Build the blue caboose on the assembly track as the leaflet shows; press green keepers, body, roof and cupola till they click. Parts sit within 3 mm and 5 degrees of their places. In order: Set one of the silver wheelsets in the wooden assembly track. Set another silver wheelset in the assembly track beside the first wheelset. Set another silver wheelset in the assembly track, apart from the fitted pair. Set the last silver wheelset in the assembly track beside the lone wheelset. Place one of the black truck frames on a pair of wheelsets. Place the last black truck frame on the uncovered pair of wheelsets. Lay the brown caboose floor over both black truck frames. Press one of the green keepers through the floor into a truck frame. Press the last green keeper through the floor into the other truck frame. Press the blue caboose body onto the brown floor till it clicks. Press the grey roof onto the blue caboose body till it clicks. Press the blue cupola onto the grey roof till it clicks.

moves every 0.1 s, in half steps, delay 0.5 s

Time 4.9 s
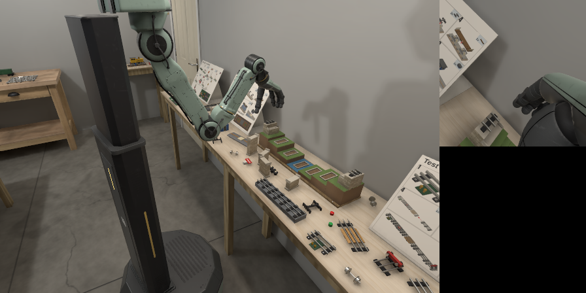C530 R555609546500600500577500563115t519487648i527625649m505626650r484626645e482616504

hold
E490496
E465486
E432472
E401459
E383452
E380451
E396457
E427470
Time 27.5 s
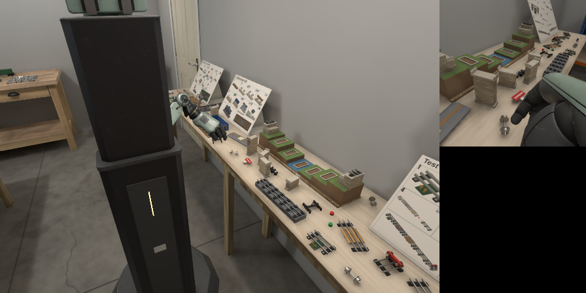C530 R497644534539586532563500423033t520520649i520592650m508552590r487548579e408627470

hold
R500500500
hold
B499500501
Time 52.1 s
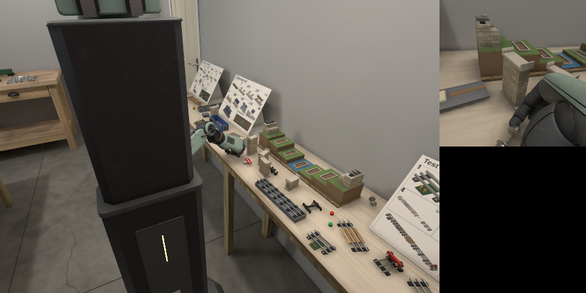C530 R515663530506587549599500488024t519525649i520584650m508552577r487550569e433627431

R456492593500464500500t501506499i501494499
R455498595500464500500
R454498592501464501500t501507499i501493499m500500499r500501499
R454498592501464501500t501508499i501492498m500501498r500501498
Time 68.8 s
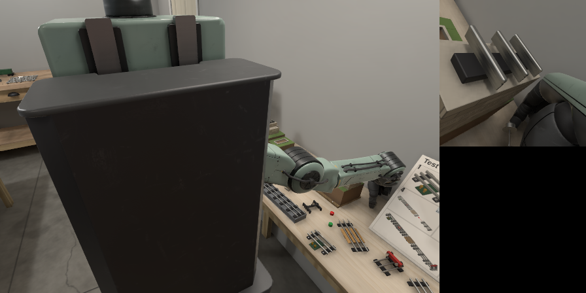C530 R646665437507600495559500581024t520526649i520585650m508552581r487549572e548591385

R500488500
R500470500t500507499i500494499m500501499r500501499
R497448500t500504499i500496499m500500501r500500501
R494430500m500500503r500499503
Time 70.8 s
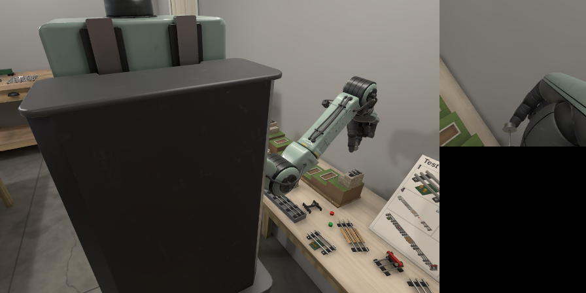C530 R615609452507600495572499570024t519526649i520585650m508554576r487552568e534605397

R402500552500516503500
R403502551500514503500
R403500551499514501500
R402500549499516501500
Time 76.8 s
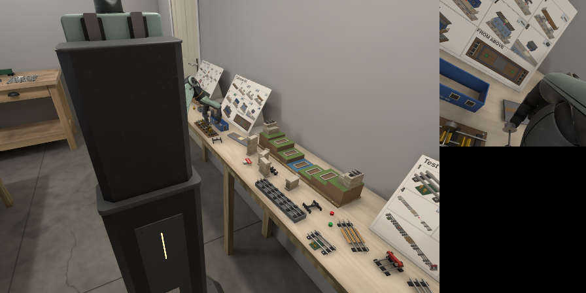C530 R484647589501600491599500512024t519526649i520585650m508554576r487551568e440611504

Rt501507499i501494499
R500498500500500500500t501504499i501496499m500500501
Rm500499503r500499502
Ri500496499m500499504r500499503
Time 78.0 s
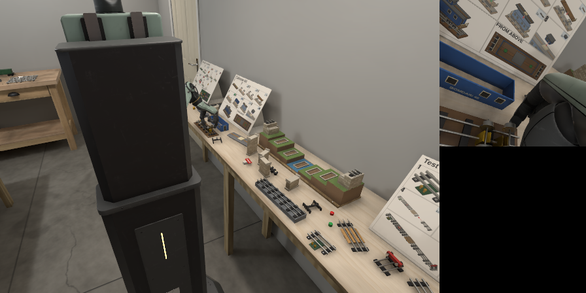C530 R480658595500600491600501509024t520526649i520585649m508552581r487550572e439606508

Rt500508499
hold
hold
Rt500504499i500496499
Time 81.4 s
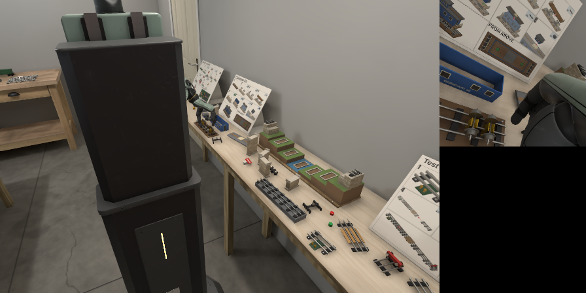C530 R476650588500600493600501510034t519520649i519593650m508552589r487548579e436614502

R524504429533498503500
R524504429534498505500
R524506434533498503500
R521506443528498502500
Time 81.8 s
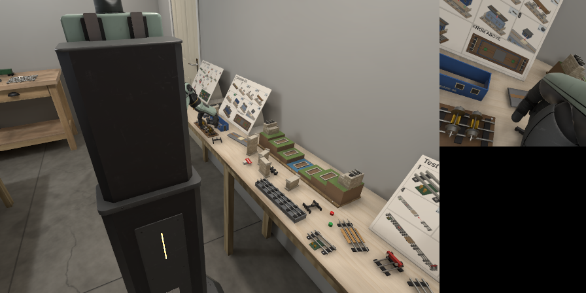C530 R480650578498599512599501511040t519516649i519597650m508552589r487548579e438628485

R514504453523500502500
R512504464517500502500
R508504477510500501500
R504502490
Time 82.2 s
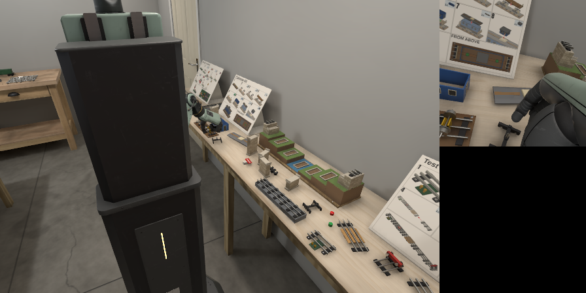C530 R485651564495593537599500513040t519515649i519597650m508552589r487548579e437640462

hold
R500500500500500500500
hold
R503508511
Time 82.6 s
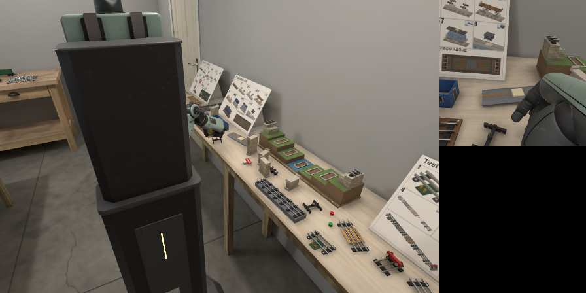C530 R488651556493587549599500514040t519515649i519597650m508552589r487548579e435644449

R508520530
R511526541
R512528542
R511528535
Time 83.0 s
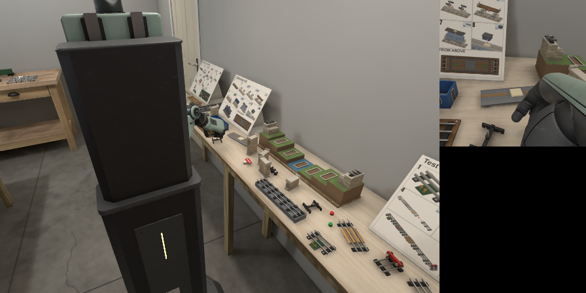C530 R488652556493587549599500514040t519515649i519597650m508552589r487548579e435644448

R508526527
R505526515
R502526507t500502500
R500522503t500505500i500496500
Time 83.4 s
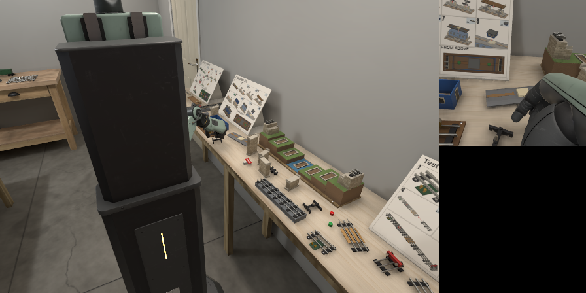C530 R490657564493587549599500514040t519515649i519597650m508552589r487548579e437643453

R500516500t500506500i500493500
R499510499500498500500t500505500i500494500
R500504500t500504500i500495500
Rt500504500i500495500
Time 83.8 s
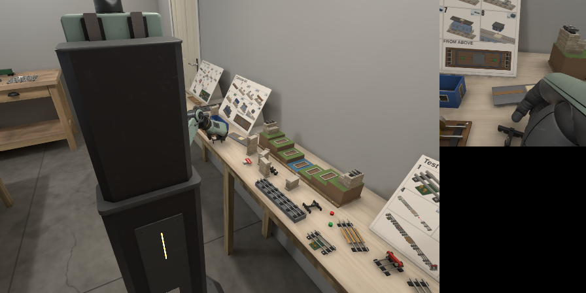C530 R491663568493587549599500514040t519516649i519597650m508552589r487548579e438643455

hold
Rt499502500i500498500
Rt500506499i501495499m500500498r500500498
Rt500510498i501491498m500500496r500500496
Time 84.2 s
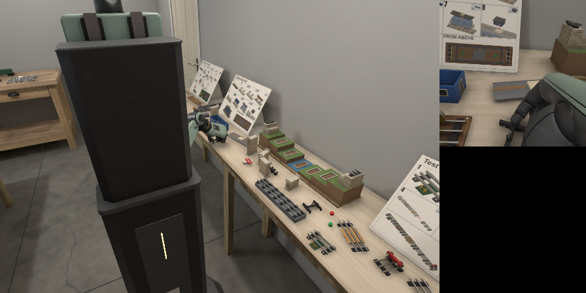C530 R491665568492587549599500515032t520521649i519590650m508552589r487548579e437643454

Rt500511498i501491499
Rt500512498i501491499m500500496r500500496
Rm500500496r500500497
Rm500500496r500500497
R500494500i501490499m500500496r500501497
R500480500
R499460501t500510499m500500496r500501497
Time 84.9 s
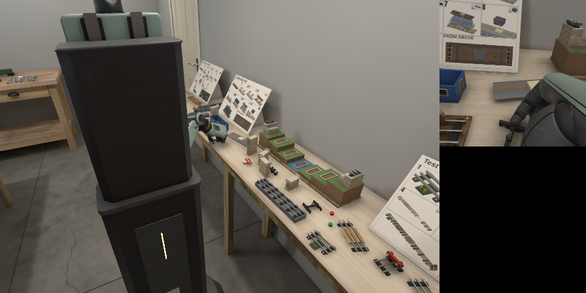C530 R491665568492587549599500515030t520522649i520588650m508552585r487549575e437643454

R499446501
R491446524500496500500m500501497r500501497
R479456554500492500500
R468470577500488500500
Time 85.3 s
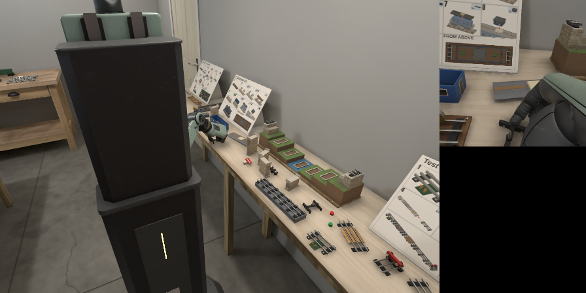C530 R491664568492587549599500515029t520522648i520589650m508553580r487549572e438643455

R461484587500486500500i501490498m500501499r500501499
R460490589500486500500
R461492590500486500500
R461494590501484501500
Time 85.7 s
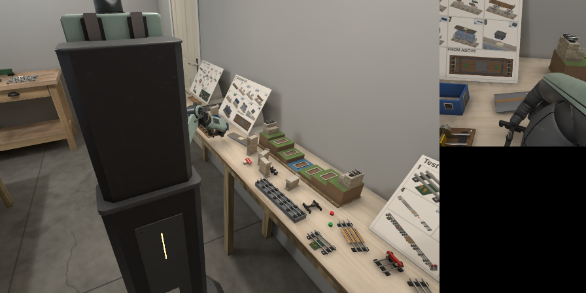C530 R490653571492587549599500517030t519522649i519589650m508553577r487550568e439640462

R461496590501484501500
R461496590500486500500
R461496590500486500500
R462498583503488500500
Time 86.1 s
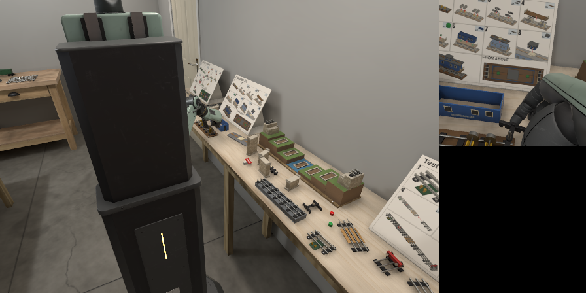C530 R481650591487587548596500527030t519522649i519588650m508554575r487551567e440633476

R468502571503490500500
R478514549500492500500
R491528521
R499526504503498500500
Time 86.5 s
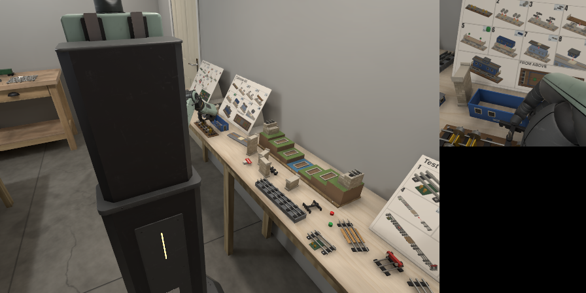C530 R473649611481587545593501538030t519522649i519588650m508554575r487551567e440624491

R501514499
hold
hold
R500508500501502501500
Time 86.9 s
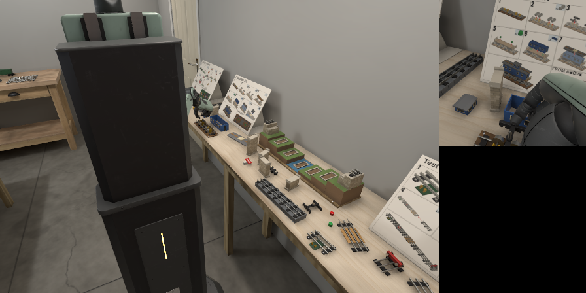C530 R466651624478587543590501544030t519522649i519588650m508554575r487551567e439617499

R499516501501504501500t502511499
R500520500
R500520500
R500518500
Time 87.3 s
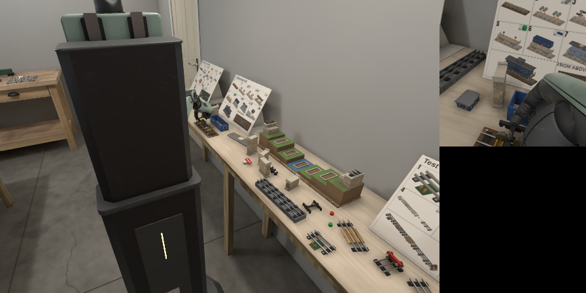C530 R466654624477587544589500545030t519522649i519588650m508554575r487551567e439618498

R500512500
R500506500
hold
hold
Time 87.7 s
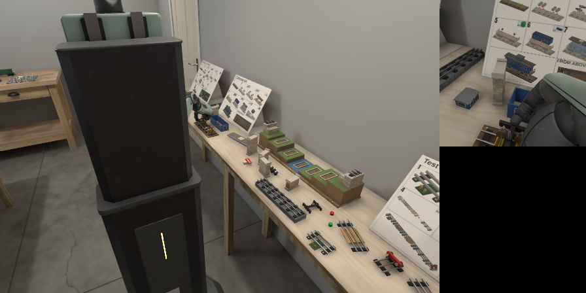C530 R466657625478586545590501543030t520522649i519588650m508554575r487551567e439618498

Rt500505499i501495499
Rt499500500i500499500
Rt500499500i500501500
hold
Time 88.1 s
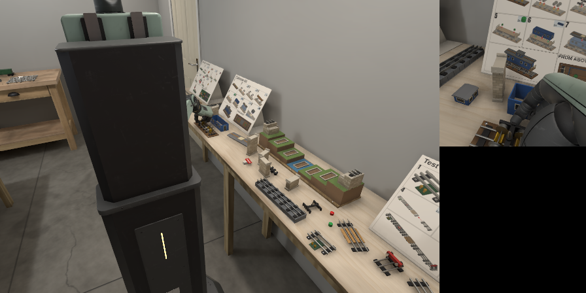C530 R466660625478586545590501543031t520521649i519589650m508554575r487551567e439618498

Rt500499500i500501500
Rt500499500i500501500
Rt500495500i500505500m500500501r500500501
Ri500506500m500499506r500498506
Rt499497500i500504500m500499507r500497508
Rm500500507r500497508
Rm500500507r500499506
Rm500499506r500500504
Rt500501500m500499505r500500503
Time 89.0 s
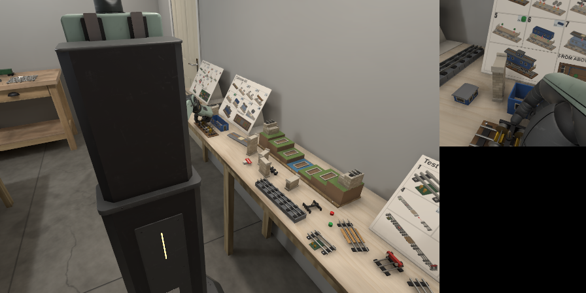C530 R466660625478586545590501543037t520518649i519593650m508554576r487551568e439618498

Rr500500502
R500492500
R500476497
R507466484
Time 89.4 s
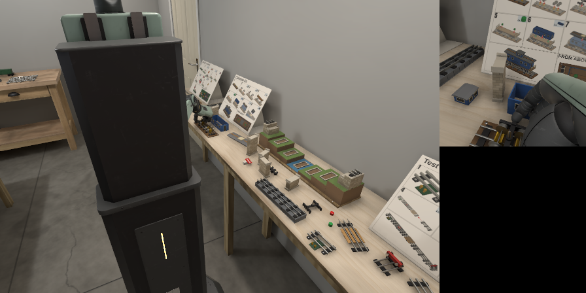C530 R466660625478586545590501543040t519516649i519596650m508553586r487548577e439618498

R519468463
R524476451
R522484451
R515492464
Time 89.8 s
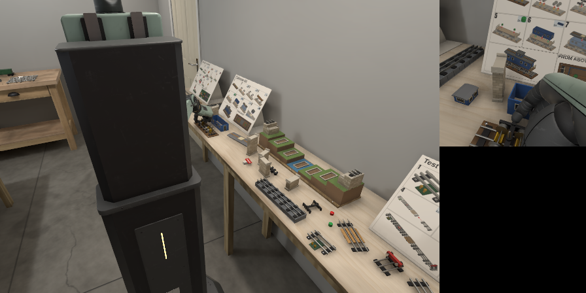C530 R466658625478586545590501543039t519516649i519596650m508552589r487548580e439618497

R507498484
hold
hold
hold
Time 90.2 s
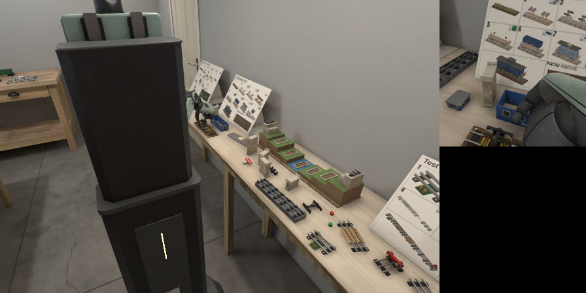C530 R470652617478586545590500543039t519516649i519596650m508552589r487548580e440624491

R511490483499500499500t500499499i500502500
R523480461494500497500
R535476443490502496500t500499500
R545474430489502495500
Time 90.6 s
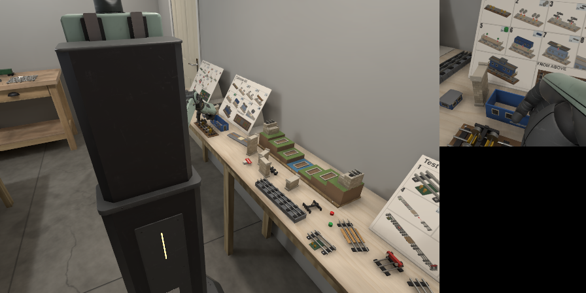C530 R472651613478586545590501543039t519516649i519596650m508552589r487548580e441625489

R551474421489502495500
R552474417486502495500
R552472414484502493500
R555472414484502493500
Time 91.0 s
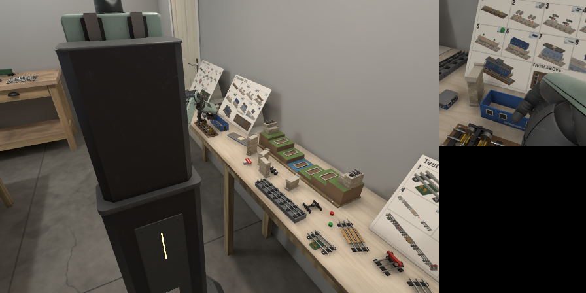C530 R475648608479588543590500543040t519516648i519597650m508552589r487548580e442627486

R555472414486502495500
R553472415486502495500
R553474415483502495500
R555476414483502495500
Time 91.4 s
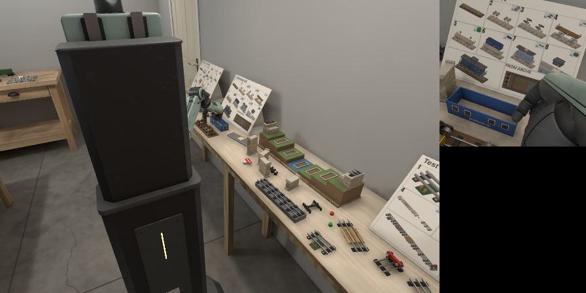C530 R488642587485593534591500541040t519515649i519597650m508552589r487548580e445631480

R555482411484502493500
R555488411484502493500
R555494411483502495500
R556496410483502495500
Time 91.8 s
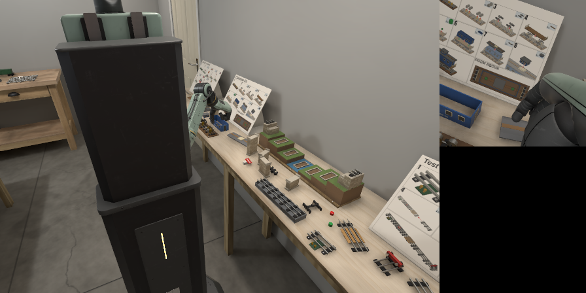C530 R498636570489596526592500540040t519515649i519597650m508552589r487548580e450632475

R557498411486502495500
R556500412486502495500
R555502411484502493500
R555500411484502493500
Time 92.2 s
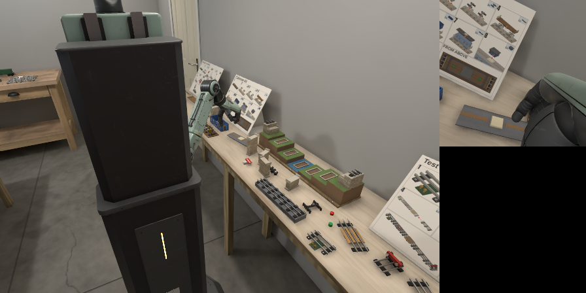C530 R510633550493599516592500539040t519515649i519597650m508552589r487548580e454634470

R555500411483502495500
R555500414483502495500
R555500414486502495500
R553500412486504495500
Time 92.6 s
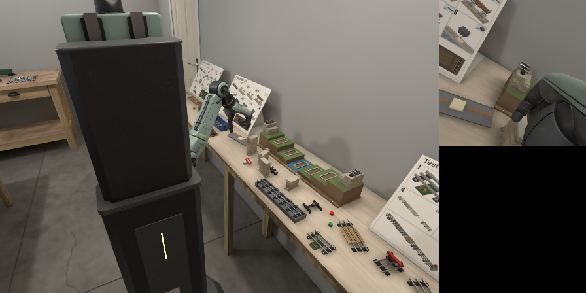C530 R524633528498600504593500537040t519515649i519597650m508552589r487548580e458635463

R553502412484504493500
R553504412484502493500
R553508412484502493500
R555512414486502495500
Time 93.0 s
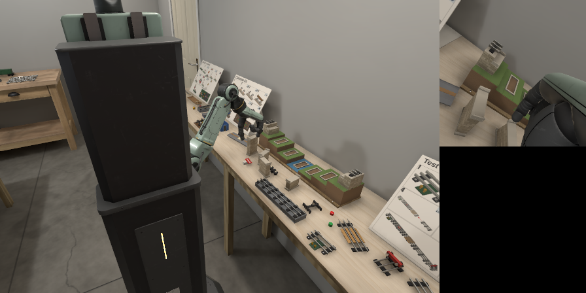C530 R535633510502600494593501536040t519515649i519597650m508552589r487548580e463636457

R553520415486502495500
R553526415484502493500
R552528417484502493500
R552530417487502493500
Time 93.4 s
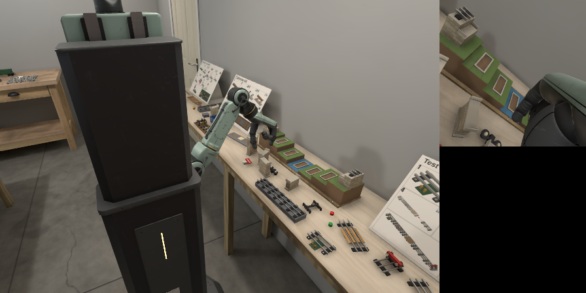C530 R547633490506598483594500534040t519515649i519597650m508552589r487548580e466636451

R552530417487502493500
R552530417486502495500
R552532417486502495500
R550530418487502493500
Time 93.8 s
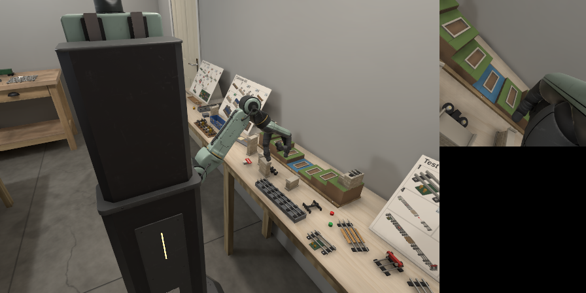C530 R560638470509596472594501533040t519515649i519597650m508552589r487548580e468637444

R546528425487502493500
R540524435489502495500
R531518450491500495500
R523514464493500496500
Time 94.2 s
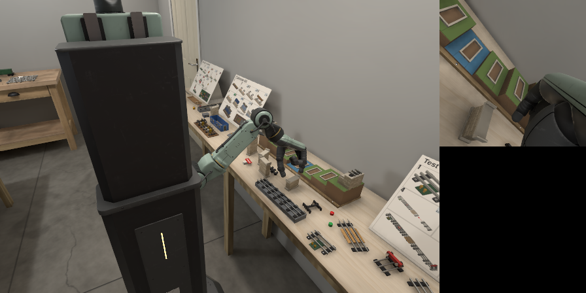C530 R571645451511592463595501531040t519515649i519597650m508552589r487548580e469637438

R512508481
hold
hold
hold
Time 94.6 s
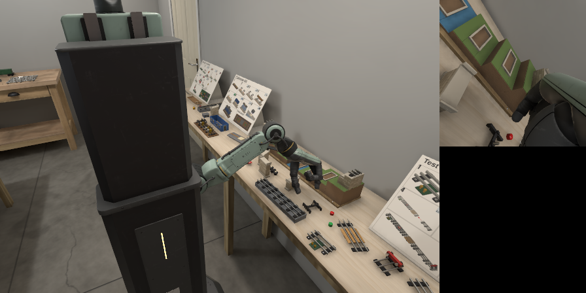C530 R581650435513588455595501530040t519515649i519597650m508552589r487548580e471637434

R501518501
R506538503499502499500
R503544503
R503538503
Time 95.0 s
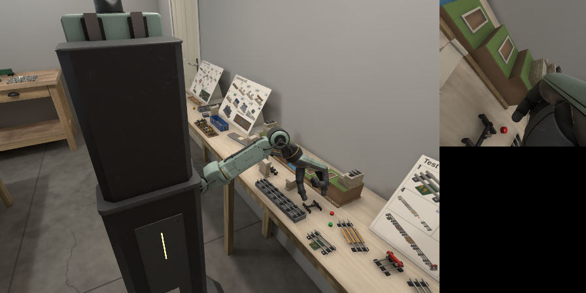C530 R584652431514587453595501530040t519515649i519597650m508552589r487548580e471637434

R501532501
R500526500t500502500i500498500
R500520500t500505500i500495500
R500514500i500491500
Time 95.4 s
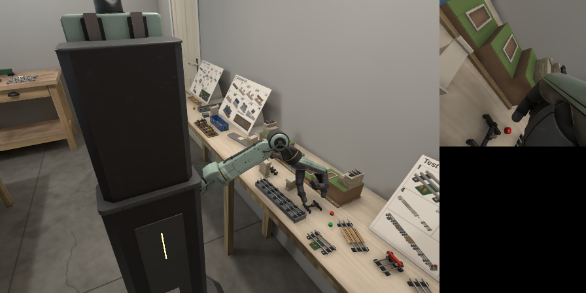C530 R584657431514587452596500529040t519515649i519597650m508552589r487548580e469638434

R499508501t500504500i500495500
Rt500504500i500495500
Ri500496500
Rt501504500
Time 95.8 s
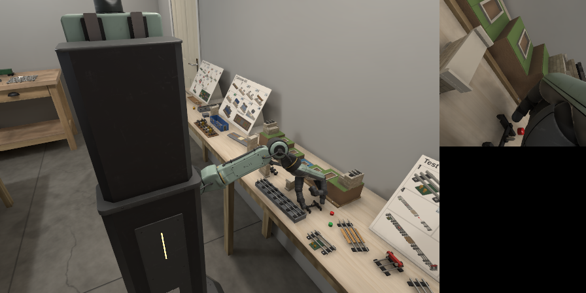C530 R585664431514586452596500529038t519517649i519595650m508552589r487548580e468638434

Rt501502500i500498500
Rt501506499i501494499m500500498r500500498
Rt502510498i502490498m500500496r500500496
hold
